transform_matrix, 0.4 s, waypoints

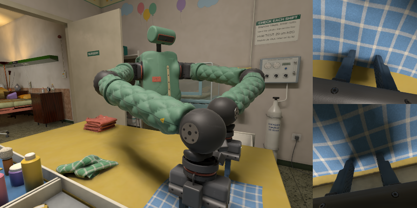R 1075 -168 834, 9 -9 -99, 70 71 0, 41. L 920 -13 834, 2 -3 -100, -70 -71 0, 34. Base. Camera 1330 -298 1143, -97 20 -16, 21 98 -2
right matrix: -0.704 0.705 0.090 1.075 0.699 0.709 -0.088 -0.168 -0.126 0.001 -0.992 0.834; gripper: 0.041
left matrix: 0.709 -0.705 0.024 0.920 -0.704 -0.709 -0.027 -0.013 0.036 0.002 -0.999 0.834; gripper: 0.034
base: 0.000 0.000 0.000

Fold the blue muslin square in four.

right matrix: -0.704 0.705 0.088 1.075 0.699 0.709 -0.087 -0.168 -0.124 0.001 -0.992 0.831; gripper: 0.023
left matrix: 0.709 -0.705 0.023 0.920 -0.704 -0.710 -0.031 -0.013 0.038 0.006 -0.999 0.830; gripper: 0.025
